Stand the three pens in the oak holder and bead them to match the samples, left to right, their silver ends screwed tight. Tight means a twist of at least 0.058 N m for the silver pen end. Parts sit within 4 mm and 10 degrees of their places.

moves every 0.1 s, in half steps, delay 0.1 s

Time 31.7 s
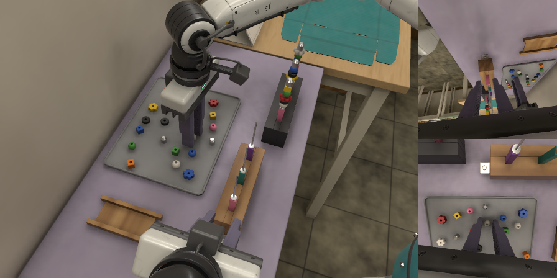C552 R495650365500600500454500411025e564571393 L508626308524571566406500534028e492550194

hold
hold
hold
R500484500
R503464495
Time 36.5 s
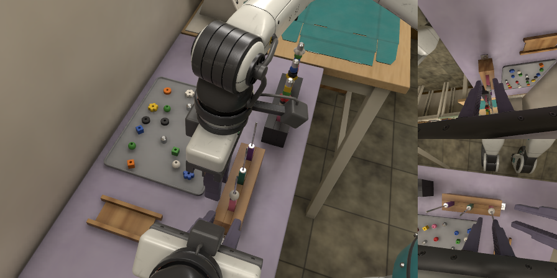C552 R504630326500600500462500407024e551561384 L508626308524571566406500534028e492550194

R452524593501526502500
R457526598501528502500
R458526600501530502500
R458526600501532502500
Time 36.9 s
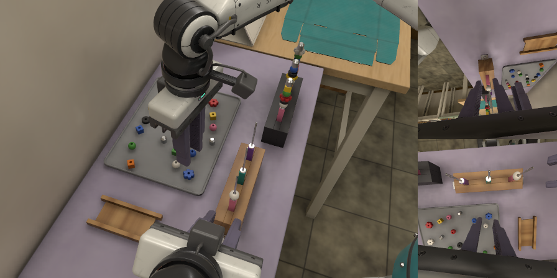C552 R493635347500600499444500417027e556565388 L508626308524571566406500534028e492550194

R459524597502530499500e505504503
R459524595502528499500
R459522589502524501500
R470518569501516502500
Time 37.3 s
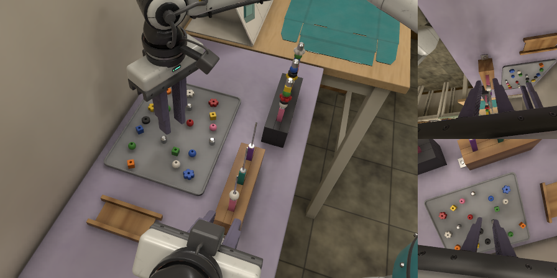C552 R484640368501600499427500431027e556567388 L508626308524571566406500534028e492550194

R481510543501508502500
R490504517
R495500504
R498500501
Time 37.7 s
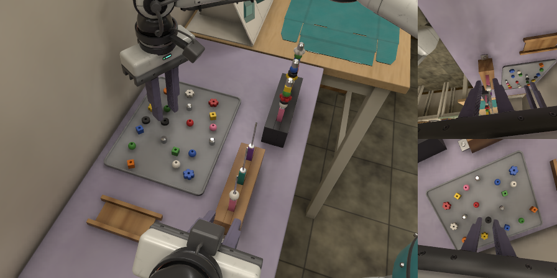C552 R481642377500600499423500436027e555569387 L508626308524571566406500534028e492550194

hold
R500502500
R498514499
R498530499
R498534499
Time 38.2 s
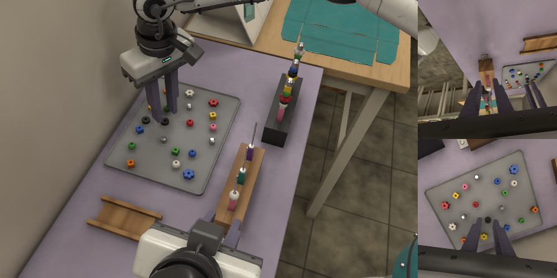C552 R480645377500600500424500436027e554569387 L508626308524571566406500534028e492550194

R498530501
R500518500
hold
hold
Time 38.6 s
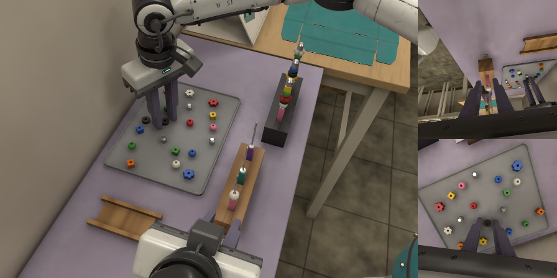C552 R480650377500600500424500435027e554572387 L508626308524571566406500534028e492550194

R500500500500500500473
hold
hold
hold
hold
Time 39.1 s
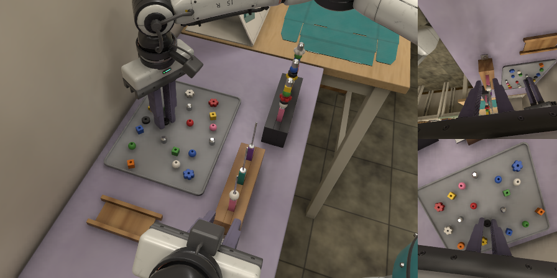C552 R480650377500600500424500436017e554572387 L508626308524571566406500534028e492550193

hold
R499482498
R502462493
R517444472500494500500
R531436447500486500500
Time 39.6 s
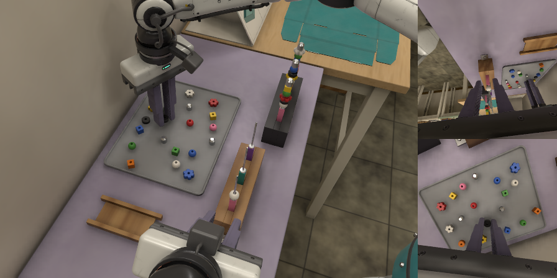C552 R480646376500600500424500435017e554570387 L508626308524571566406500534028e492550193

R541436432500480500500
R548442422499478498500
R549444417499478498500
R549444417499476498500e504468499
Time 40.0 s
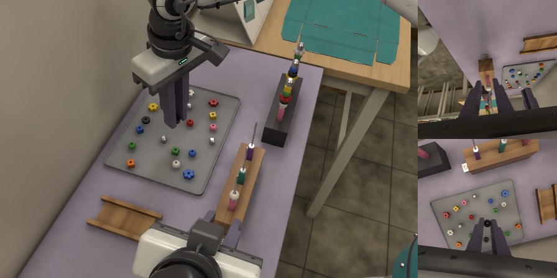C552 R489632362499600500433500426017e559564390 L508626308524571566406501534028e492550193

R549446417499476498500
R548446415499476498500
R548444415499474498500
R549444417499476498500
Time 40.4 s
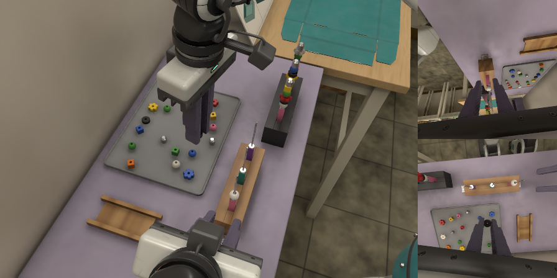C552 R498622346499600501445500416017e559558389 L508626308524571566406501534028e492551193

R549446417497478497500
R544450423498480499500
R533462441499488498500
R522474462499494498500
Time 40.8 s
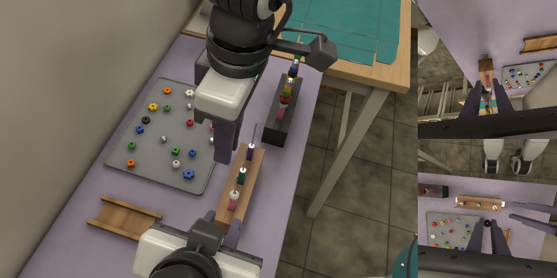C552 R510608326499600500463500407017e555552385 L508626308524571566406501534028e492550193

R511488480
hold
hold
hold
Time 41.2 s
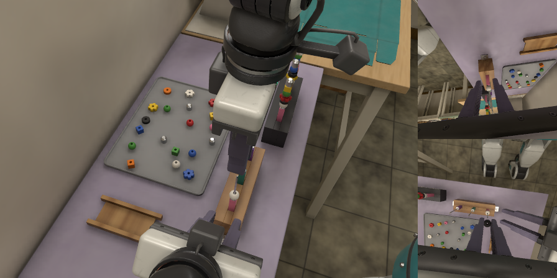C552 R513605321500600500465500406017e553550383 L508626308524571566406500534028e492550193

R500512500
R500526500
R502534499
R502536499e501510504
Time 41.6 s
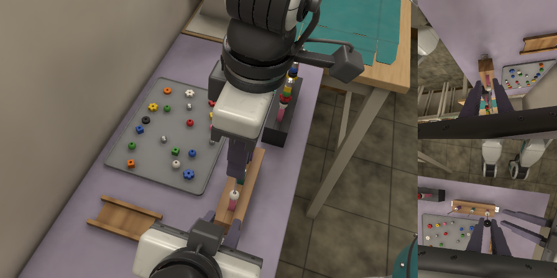C552 R513608321500600500465500406017e553551383 L508626308524571566406500534028e492550193

R500534500
R500530500
R500542500
R500554500
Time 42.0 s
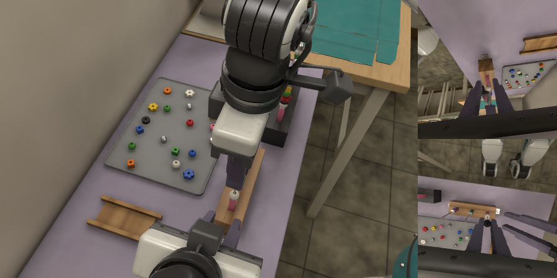C552 R513616321500600500465500406017e553554384 L508626308524571566406500534028e492550193

R500548500
R500532500
R500516500
hold
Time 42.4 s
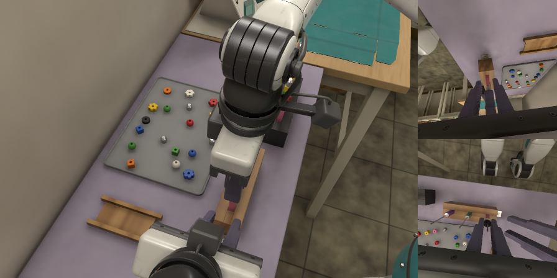C552 R513625321500600500465500406017e552559385 L508626308524571566406500534028e492550194

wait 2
R500500500500498500515
R500500500500498500511
R500500500500500500500
hold
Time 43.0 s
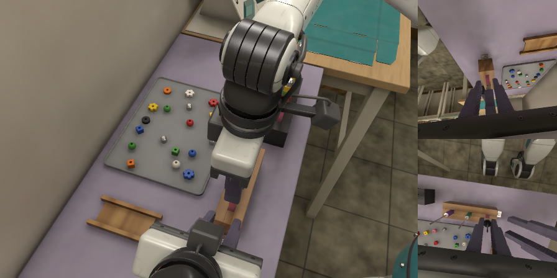C552 R513625321500600500466500406017e552559385 L508626308524571566406500534028e492550194

hold
hold
R492500502
R477500509
